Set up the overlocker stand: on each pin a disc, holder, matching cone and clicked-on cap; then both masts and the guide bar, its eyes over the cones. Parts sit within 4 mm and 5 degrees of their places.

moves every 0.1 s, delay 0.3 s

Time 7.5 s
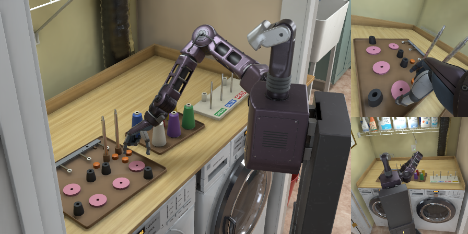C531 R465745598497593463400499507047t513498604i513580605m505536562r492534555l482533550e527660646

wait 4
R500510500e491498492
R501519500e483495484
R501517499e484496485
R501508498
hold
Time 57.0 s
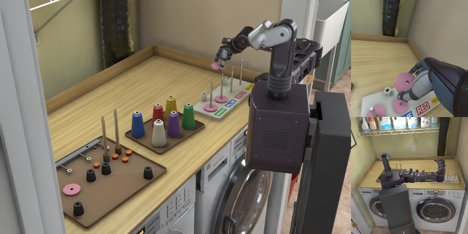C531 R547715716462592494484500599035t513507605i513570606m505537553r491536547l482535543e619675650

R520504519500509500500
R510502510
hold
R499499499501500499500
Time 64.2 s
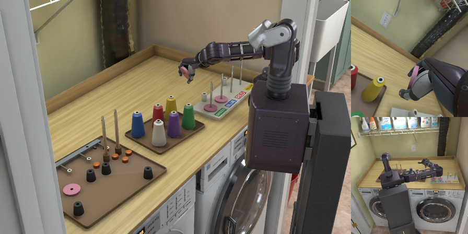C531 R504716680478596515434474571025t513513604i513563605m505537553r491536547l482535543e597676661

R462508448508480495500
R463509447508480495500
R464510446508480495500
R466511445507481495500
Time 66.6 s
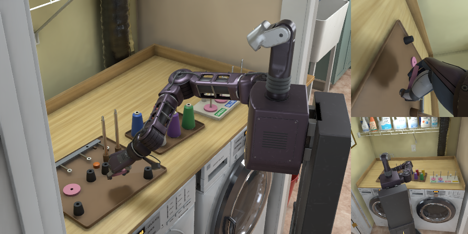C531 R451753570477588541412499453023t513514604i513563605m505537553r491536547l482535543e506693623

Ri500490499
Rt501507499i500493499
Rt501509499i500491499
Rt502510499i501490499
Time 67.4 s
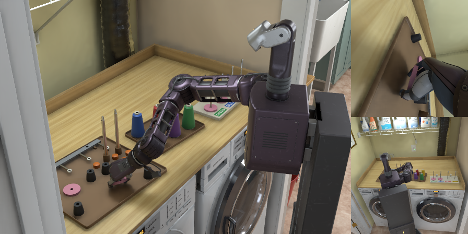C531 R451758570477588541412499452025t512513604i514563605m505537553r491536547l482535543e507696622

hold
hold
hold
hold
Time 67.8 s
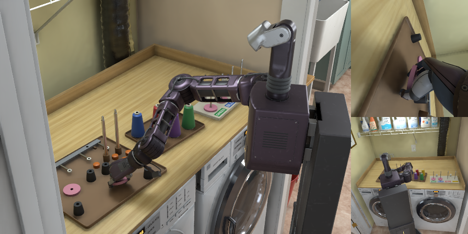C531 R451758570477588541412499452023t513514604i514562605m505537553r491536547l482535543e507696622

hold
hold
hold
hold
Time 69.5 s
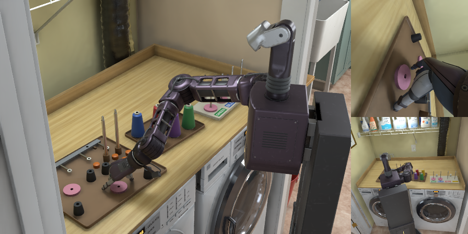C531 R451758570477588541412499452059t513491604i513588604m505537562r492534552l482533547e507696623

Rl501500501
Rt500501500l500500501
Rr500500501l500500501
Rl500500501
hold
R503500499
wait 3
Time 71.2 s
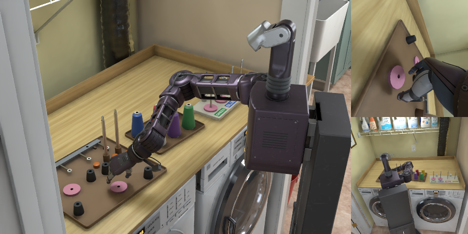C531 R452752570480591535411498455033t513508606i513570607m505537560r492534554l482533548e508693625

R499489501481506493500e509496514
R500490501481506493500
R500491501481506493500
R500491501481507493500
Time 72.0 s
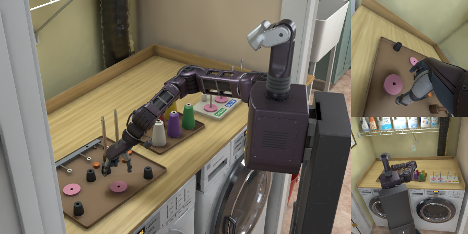C531 R452745570500599489404497471047t513499604i512580606m505537562r492534556l482533550e514692635

R501502498486505495500
R501505498490503497500
hold
R501502499
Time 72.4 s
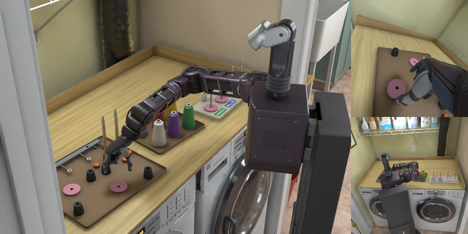C531 R452744570506594468402499479047t513499604i512580606m505537562r492534556l482533550e518695638

R501500499500500500500
hold
hold
hold
hold
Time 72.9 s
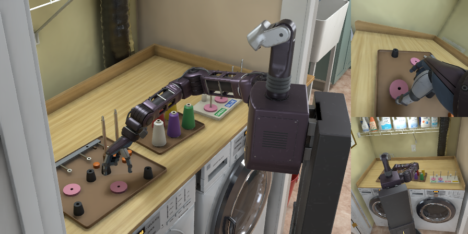C531 R452745570507593463402499480047t513499604i512580606m505537562r492534556l482533550e519696639

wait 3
R501509497
R501520494
R502528493
R501529493e498512493
R501524494500500500500e499511494
R501517495e499508495
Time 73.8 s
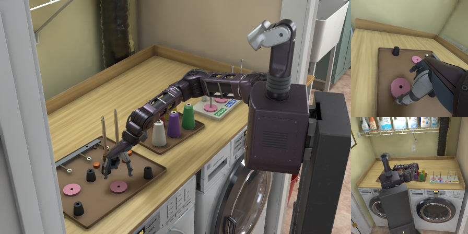C531 R452751568507593463402499480047t513499604i512580606m505537562r492534556l482533550e518700637

R502509497
hold
hold
hold
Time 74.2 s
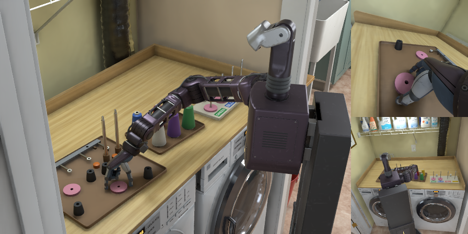C531 R452758567507593463402499480047t513499604i512580606m505537562r492534556l482533550e518703635

hold
R501500499t499505500i500496500
R501499499t500505500
hold
Rt500505500i500497500
Rt500504500i500497500
Rt499504500i500497500
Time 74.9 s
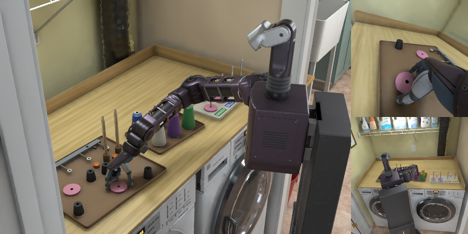C531 R452758567507593463402500480041t513503604i512576606m505537562r492534556l482533550e518703635

Rt499504500i500497500
Rt500504500i500497500
Rt500499500i500501500
R500498499t500505500i500495500m500500499r500500499l501500499
R500492498t500511500i501489500m500500497r500500498l501500498
R501485500t500516499i501485499r500500497
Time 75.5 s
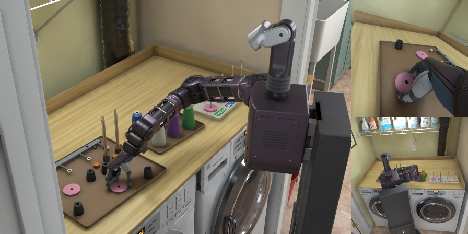C531 R452758567507593463402499480036t513506604i512573606m505537562r492534556l482533550e518703635

R505480508500502500500t501515499m500500497l500500498
R510477519500505500500t501516498i501485498m500500497r500500498l500500498
R517476533500509500500r500500498
R523474545500513500500m500500497r500500498l501500498
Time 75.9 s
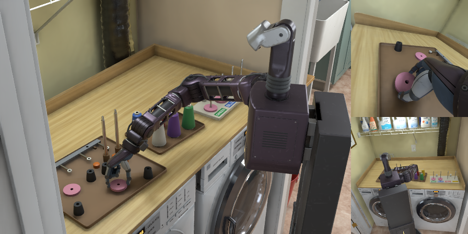C531 R452754568507593463402499481034t512508605i512572606m505537559r492533553l482533548e518701637

R526474551500516500500r500500498
R527473552500518500500e543483533
R527474552500519499500t501515499m500500498r500500498l500500498e544480530
R527474552500520499500e545479526
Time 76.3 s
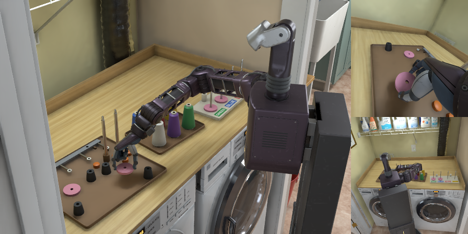C531 R458746581502593463400499493033t513508604i512572605m505537556r492533551l483533546e526698645

R528475553500520499500
R528475552500519500500i501485499m500501498r500501499l500501499
R529476552501518500500
R530477552501516500500
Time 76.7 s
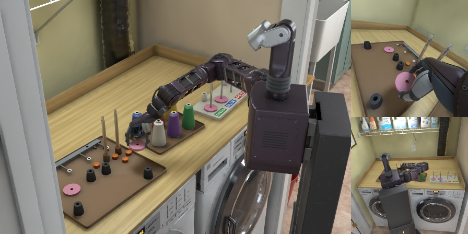C531 R469735604492593463402500522034t513508605i512571605m505537554r492533549l482533544e547689659

R531479552500514500500
R532480552500514500500r499501499l500501499
R533480552500515499500
R534481551500517499500
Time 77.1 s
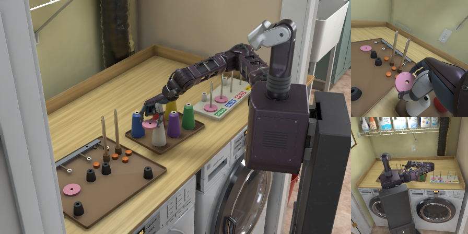C531 R478727622484593466408499540034t513508605i512572605m505538553r492534548l482534544e561684664

R535483550500519499500
R536484550501521500500r500501499
R537485550501522500500e543491489
R537486550501522500500e541495488
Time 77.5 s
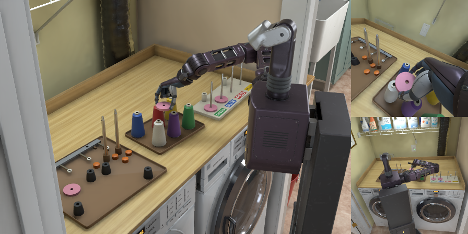C531 R492719644477593470420500560034t513508605i512572605m505538552r491535547l482535543e586677664

R538488550500521500500
R539490550500520500500
R539493549500519499500
R539494549500517499500
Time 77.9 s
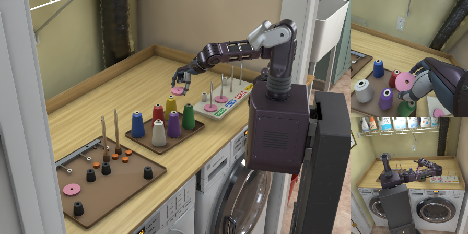C531 R506714664469593478440499580034t513508605i512572605m505538552r491536547l482535543e601674659

R540496549500515499500
R540498549501513500500
R541501549501513500500e519501488
R541503549501514500500
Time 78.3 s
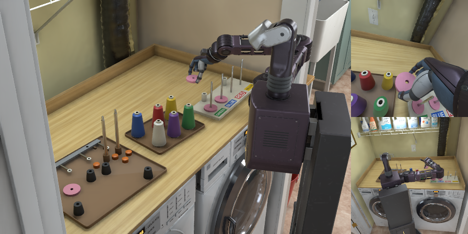C531 R519712680466593484458500591034t513508605i512572605m505538552r491536547l482535543e610672655

R541505547500515500500
R542506547501516500500
R542509546501516499500
R541510546501516499500
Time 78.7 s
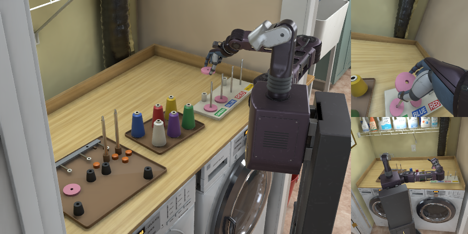C531 R534712699463593491474500597034t513508605i512572605m505538552r491536547l482535543e617671651

R540510545500515499500
R537509542500513500500
R530508534501510500500
R521505524501506500500e495507504
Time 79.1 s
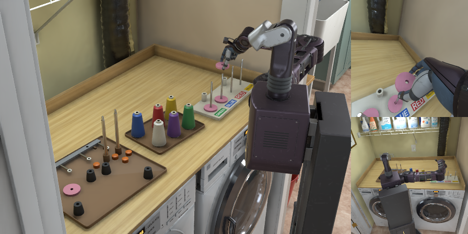C531 R552716720463593499496500600034t513508605i512572605m505538552r491536547l482535543e619671650

R511502512
hold
hold
hold
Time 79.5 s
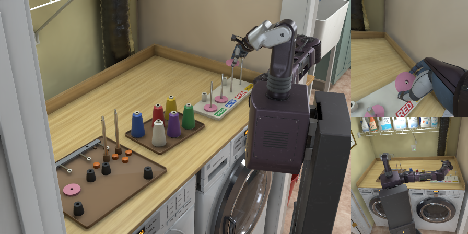C531 R562719731462593503506500600034t513508605i512572605m505538552r491536547l482535543e617673651

hold
R498500499
R497500499
hold
hold
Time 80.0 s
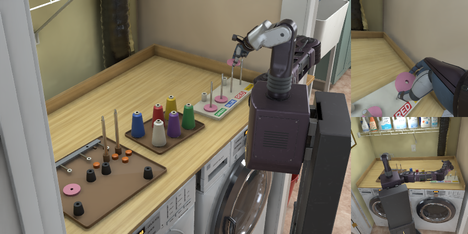C531 R562719731463593503506499600034t513508605i512572605m505538552r491536547l482535543e617673651

hold
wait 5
R498504499
R497508499
R497508499
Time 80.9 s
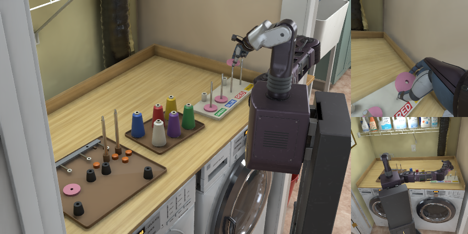C531 R561719731463593503506499600034t513508605i512572605m505538552r491536547l482535543e617673651

hold
R499500499
hold
hold
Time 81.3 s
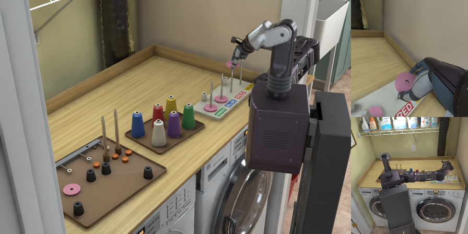C531 R561721731463593503506499600034t513508605i512572605m505538552r491536547l482535543e617673651

R499500498
R500501498
R500505498
R500508498
R499513499
R499517499
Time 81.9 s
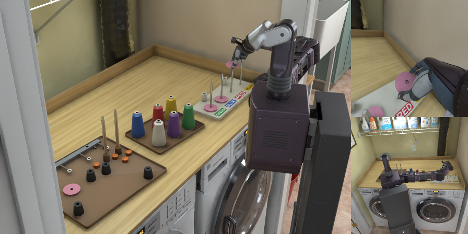C531 R561722731463593503506499600034t513508605i512572605m505538552r491536547l482535543e617674651

R499524498
R498530498
R498535498
R499537498
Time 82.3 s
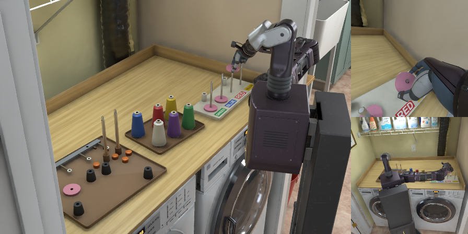C531 R561728731463593503506499600034t513508605i512572605m505538552r491536547l482535543e616675652

R499537498
R499536498
R499532498
R499525498
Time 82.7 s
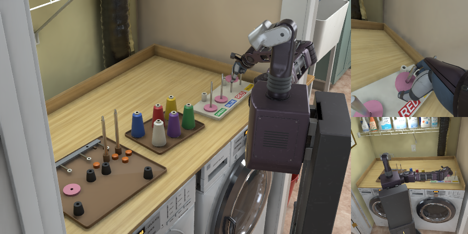C531 R561742731463593503506499600034t513509605i512572605m505538552r491536547l482535543e613678654

R499518498
R499512498e494507503
R499506498
R499502498
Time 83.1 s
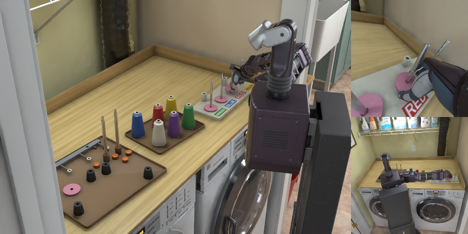C531 R561752731463593503506499600034t513509605i512572605m505538552r491536547l482535543e610680656

hold
hold
hold
hold
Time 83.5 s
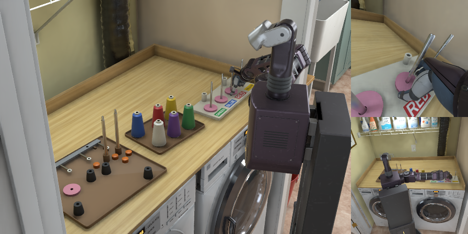C531 R561754731463593503506499600034t513509605i512572605m505538552r491536547l482535543e609681656

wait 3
Rt500507499i501492500
Rt501500500i500499500
Rt500498500i500502500
Rt500496500i500504500
Rt500489500i500510500m500499502r500500501l500500501
Rt499487500i500511500m500500505r500499505l501497503
Ri500507500m500500505r500499504l500498504
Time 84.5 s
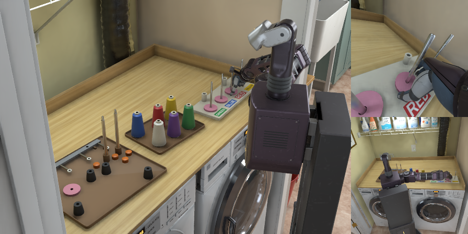C531 R561754731463593503506499600037t513507605i512574605m505538552r491536547l482535543e609681656

Rt500497500m500500505
R499493498m500500504r500498503l500500502
R499482498m500499504l500501503
R499467498m500499503r500499503
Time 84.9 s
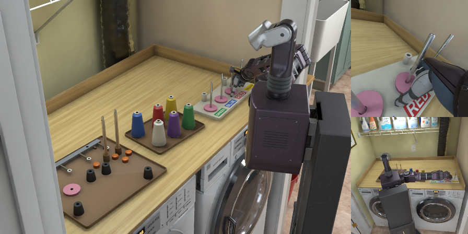C531 R561754731463593503506499600055t512494605i512585605m505538557r492535550l482533545e609681656

R499453498l500500501
R499442498l500500501
R499437498r500501501l501499501e514488490
R495440496500497500500
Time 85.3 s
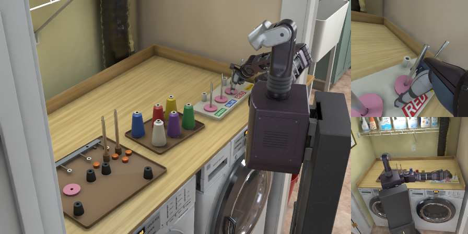C531 R561746731463593503506499600054t513494605i512585605m505536562r492533554l482534549e613678654

R488447492500493500500
R475459485500488500500
R461474476500485500500
R451486470500482500500
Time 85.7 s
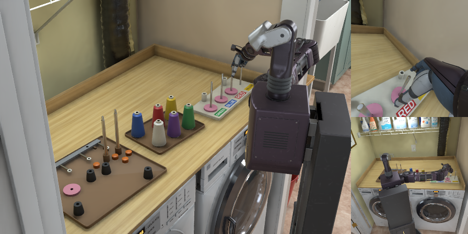C531 R561724730463593502504499600054t513494605i512585605m505536562r492534555l482533550e617673651

R445491466500481500500
R445493466500481500500
R444493465500480500500
R445494466500480500500
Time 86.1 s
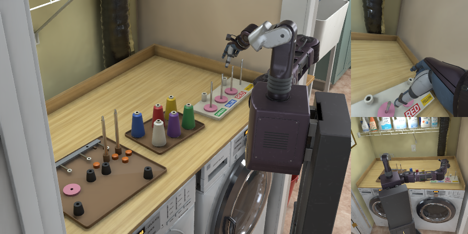C531 R547715721463593495484499599054t513494605i512585605m505536562r492534555l482533550e615672653

R445494466500481501500
R445496465500482501500
R445496465500483500500
R444497465500485500500
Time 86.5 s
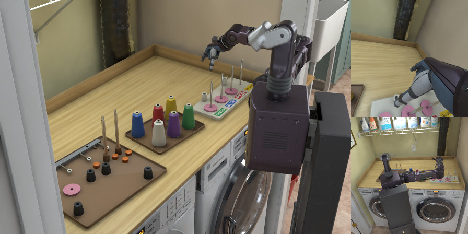C531 R527712708466593486460499592054t513494605i512585605m505536562r492534555l482533550e607673657

R444498465500489500500
R444499465500493501500
R445499464
R445500464
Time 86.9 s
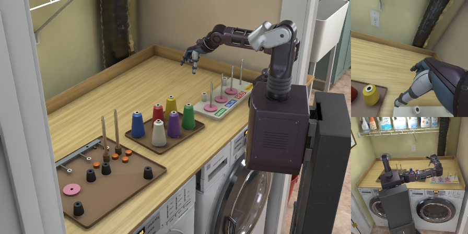C531 R506711696470593479442499581054t513494605i512585605m505536562r492534555l482533550e595675662

R446500464e452508505
R446502465500501500500e450507504
R446502465e448505500
R446503465500501500500e447505496
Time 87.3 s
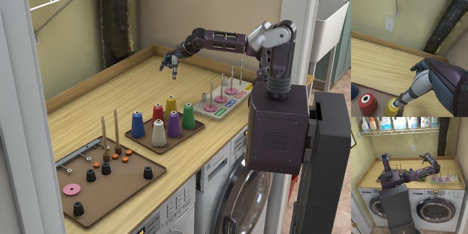C531 R486711682470593478438499578054t513494605i512585605m505536562r492534555l482533550e578678665

R446504464e445506492
R447505462e447505489
R449505461500501500500
R451505459
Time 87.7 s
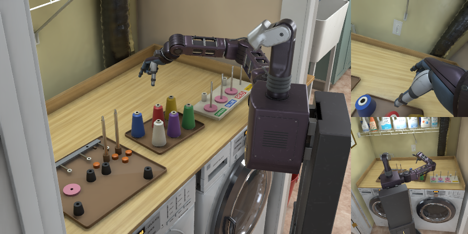C531 R466712670470593478439499579054t513494605i512585605m505536562r492534555l482533550e558680663

R453506456
R456507453500501501500
R459507451
R462507449500500501500
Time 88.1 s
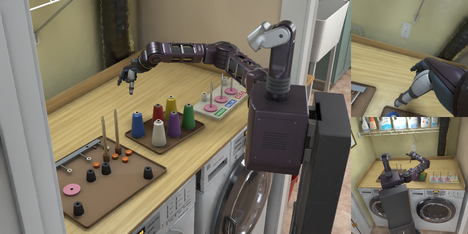C531 R446714655470593478439500580054t513494605i512585605m505536562r492534555l482533550e539682656

R465508446501498500500
R469509444501495500500e465503468
R473509443500492500500e469501469
R477509442500489501500
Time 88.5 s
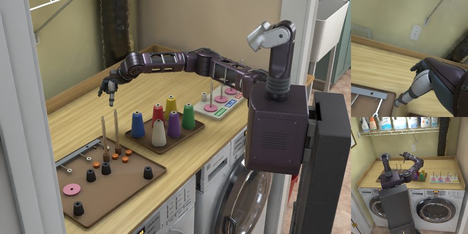C531 R433717640470593478440500580054t513494605i512585605m505536562r492534555l482533550e526684648

R480510441500486501500
R483510440500485501500
R487510439500485500500
R490510437500485500500e483504471
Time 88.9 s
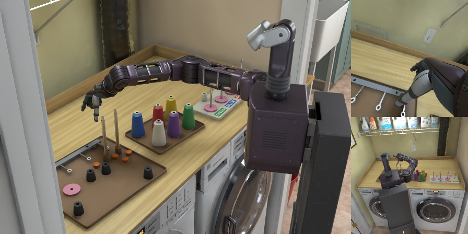C531 R422721619472593476433499574054t513494605i512585605m505536562r492534555l482533550e514685636

R493510437500485500500
R495512436500485501500
R497516438500485501500
R498524445500485500500
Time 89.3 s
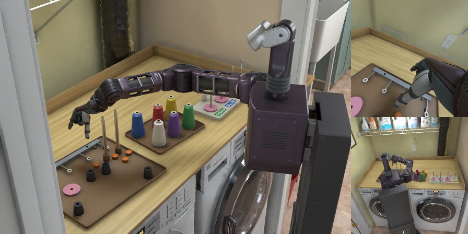C531 R416725593478593470418499558054t513494605i512585605m505536562r492534555l482533550e505688622

R498535456500486500500
R499539471500489500500
R500536484500493501500e500516487
R501523494500496501500
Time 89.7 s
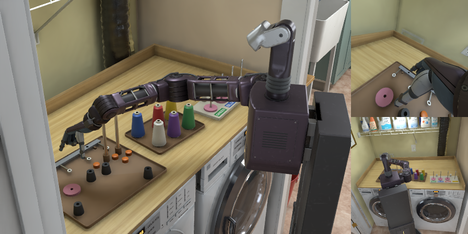C531 R414732571484593467409499541054t513494605i512585605m505536562r492534555l482533550e501693611

R502511498
hold
hold
hold
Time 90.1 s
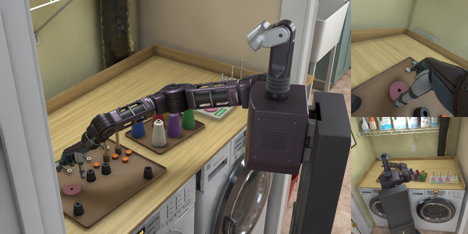C531 R414745565487593465405499532054t513494605i512585605m505536562r492534555l482533550e501698607

hold
hold
R502499500
hold
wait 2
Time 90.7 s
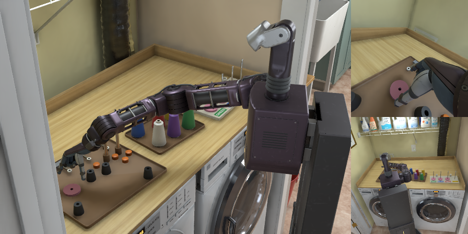C531 R414745565487593465405499532054t513494605i512585605m505536562r492534555l482533550e501698608

hold
R501499499
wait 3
R500509497500500499500t500504500i501496500
R499520496i501496500
R499529494i500497500
R499529494i500501499
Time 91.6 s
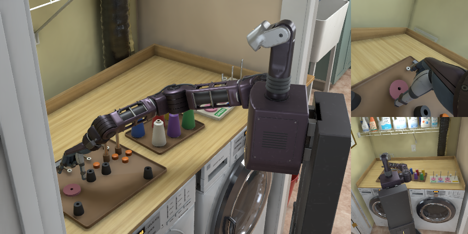C531 R415745566487593465405499532053t513495605i512585605m505536562r492534555l482533550e501698608

R500524494
R500517496
R500509497t500502500i500505499
Rt500507501i499500500m500500499r500500499l500500499
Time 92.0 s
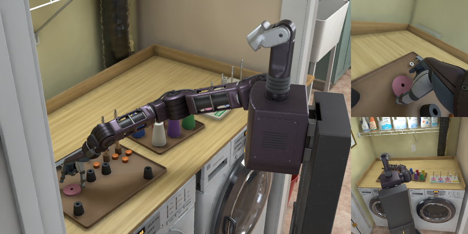C531 R414755564488593465405500532046t513499605i513577607m505536562r492534555l482533550e501703602

Rt499500500i500503499m500500501r500500501l500500501
Ri500501499
Ri500502499m500500501r500500501l500500501
Rt500504500
